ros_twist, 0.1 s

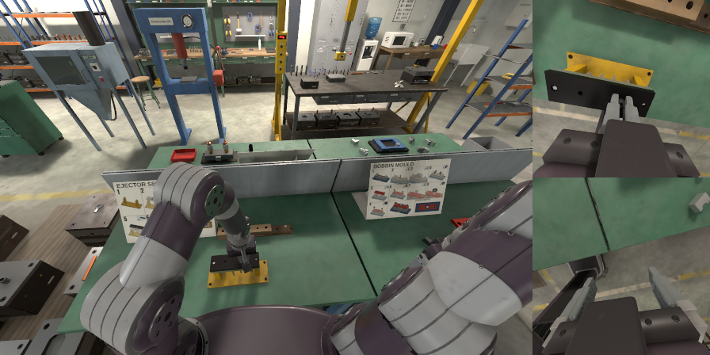R 239 -500 258, 0 0 -100, 0 -100 0, 94. L 333 74 150, 1 -1 -100, 10 -99 1, 12. Base. Camera 25 -4 861, 72 -1 -69, -2 -100 0

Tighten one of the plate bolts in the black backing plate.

right_twist: {linear: {x: 0.000, y: 0.000, z: 0.000}, angular: {x: 0.00, y: 0.00, z: 0.00}}
right_gripper: {position: 0.094}
left_twist: {linear: {x: -0.005, y: -0.004, z: 0.000}, angular: {x: 0.01, y: 0.00, z: -2.15}}
left_gripper: {position: 0.000}
cmd_vel: {linear: {x: 0.000, y: 0.000}, angular: {z: 0.00}}
